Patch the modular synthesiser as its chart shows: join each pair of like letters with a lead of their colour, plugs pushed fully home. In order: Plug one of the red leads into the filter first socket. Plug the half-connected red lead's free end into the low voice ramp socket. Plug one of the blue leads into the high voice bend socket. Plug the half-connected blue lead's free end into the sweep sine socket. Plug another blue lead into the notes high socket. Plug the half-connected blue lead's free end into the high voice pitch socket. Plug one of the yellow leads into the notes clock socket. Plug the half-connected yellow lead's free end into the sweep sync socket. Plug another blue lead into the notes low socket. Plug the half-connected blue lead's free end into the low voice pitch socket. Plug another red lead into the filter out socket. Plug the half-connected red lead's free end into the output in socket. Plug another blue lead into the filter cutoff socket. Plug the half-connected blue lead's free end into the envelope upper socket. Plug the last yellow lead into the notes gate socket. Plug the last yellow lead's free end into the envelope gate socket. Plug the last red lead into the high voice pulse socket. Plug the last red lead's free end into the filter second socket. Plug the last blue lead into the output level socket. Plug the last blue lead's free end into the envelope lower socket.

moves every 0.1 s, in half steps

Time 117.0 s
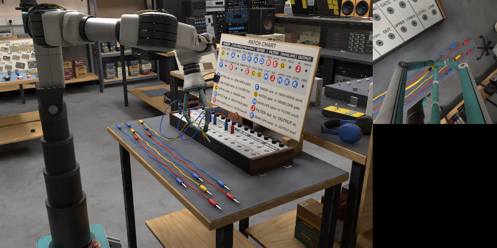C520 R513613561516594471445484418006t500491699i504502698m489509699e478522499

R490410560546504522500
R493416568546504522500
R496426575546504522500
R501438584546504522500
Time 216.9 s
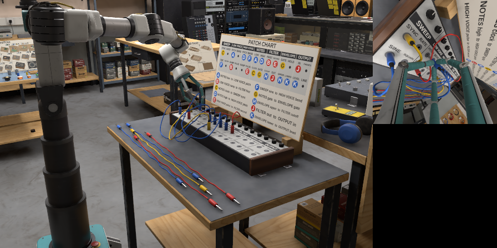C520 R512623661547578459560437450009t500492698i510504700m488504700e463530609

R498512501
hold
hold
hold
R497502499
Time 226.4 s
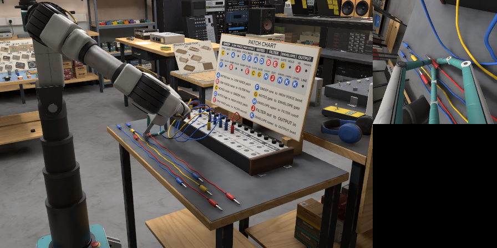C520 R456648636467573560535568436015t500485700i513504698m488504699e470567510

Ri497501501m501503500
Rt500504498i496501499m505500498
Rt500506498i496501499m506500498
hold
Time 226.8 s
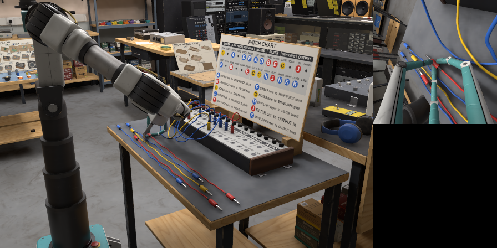C520 R456648636467573560535568436013t500487699i512504698m489504699e470567510

Rt500504499m505499499
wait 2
R496500500t500505499i493499498m508497498
R496496500t500506499i492499498
R496490500t500506498m509497497
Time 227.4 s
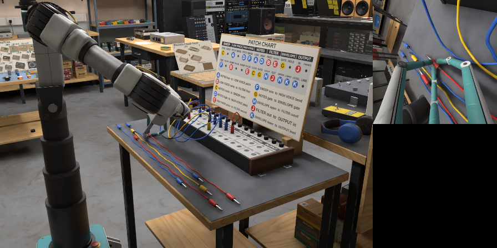C520 R455648636467573560535568436011t500488699i512505698m489504699e470567510

R497482499i492498497
R501466493t500503499i491497497m509496497
R507446486499500498500i491496497
R516420476494500496500m510497497
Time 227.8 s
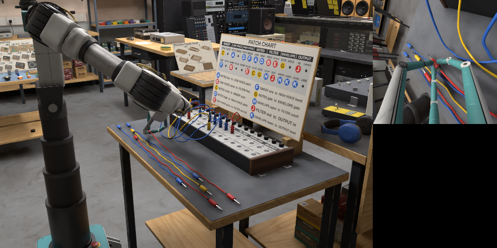C520 R456642635467574559536568436010t500490698i512505698m489503699e471564508

R521398468485500491500
R526386464474498484500m510498497
R530386462466498479500e543394506
R536390462461498477500i490497497m510499497e545390521
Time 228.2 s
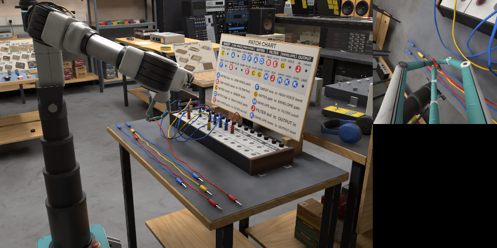C520 R462625628474584548542555427010t500490698i512505699m490503699e476550506

R544392459458498476500
R549398456457496474500
R557404453455496475500t500501500
R563412453455498475500
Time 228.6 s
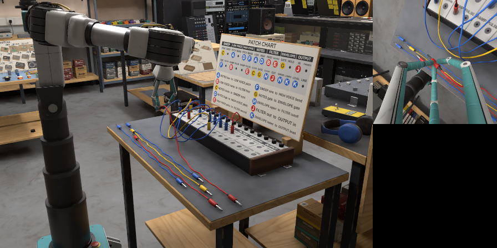C520 R470611620484594529548533419010t500490698i512505699m490503699e483534511

R572420454457498474500
R578432453457498474500i490498497
R584442451457498474500
R588452451457498474500
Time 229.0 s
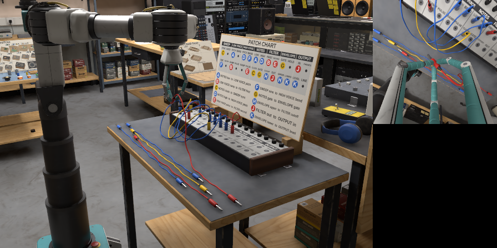C520 R486598609500600503552502415010t500490699i512505699m490503699e486521518

R595460453457498474500m510499497
R599468456457498474500
R599472458457498474500
R603480461456498472500
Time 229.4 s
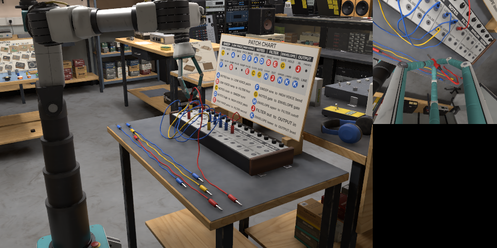C520 R504593599514597479551474418010t500490699i512505699m490504699e487514526

R603488463456496472500e506466562
R605500466456496472500i490497496m511500496
R605514471459498473500
R600542475464498476500
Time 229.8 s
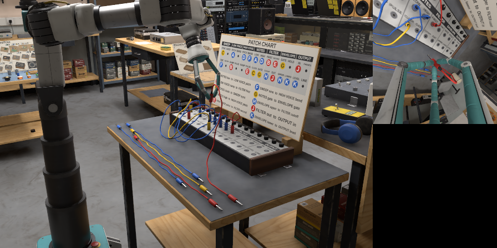C520 R521593593527587459548451427010t500490698i512505698m490504699e488509537

R587572480471498482500i490498497m510499497
R561598486482498488500
R537610491
R515602494
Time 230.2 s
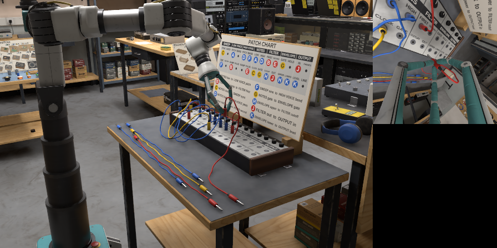C520 R534609589533579448543438434010t500490698i512505699m490504699e489517546

R504584499m511499497
R498554501
R496526501
hold
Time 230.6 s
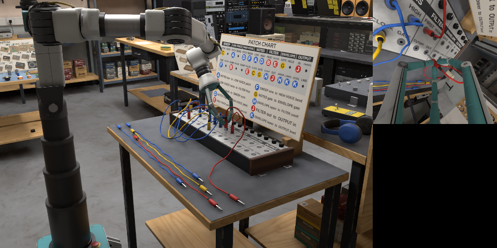C520 R534618589534579448543438434010t500490698i512505699m490505699e489523548

hold
hold
R496498501499500498500
hold
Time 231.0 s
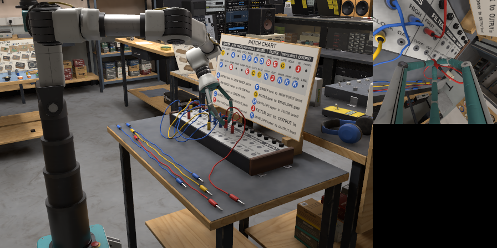C520 R534618589534578448543438434010t500490698i512505699m490505699e489523548

hold
hold
R501508497
R504520494
